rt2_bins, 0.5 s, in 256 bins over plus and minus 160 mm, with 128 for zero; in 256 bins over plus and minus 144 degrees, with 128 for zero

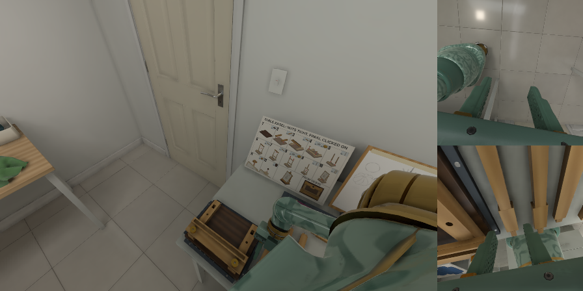R 161 -278 68, -18 48 -86, -94 -33 1, 39. L 354 401 369, -1 0 -100, 98 18 -1, 54. Base. Head -35 42. Camera 97 -48 764, 61 -43 -67, -57 -82 0

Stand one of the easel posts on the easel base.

0 128 128 125 128 128 128 164 128 128 128 128 128 128 129 128 128 128 128 128
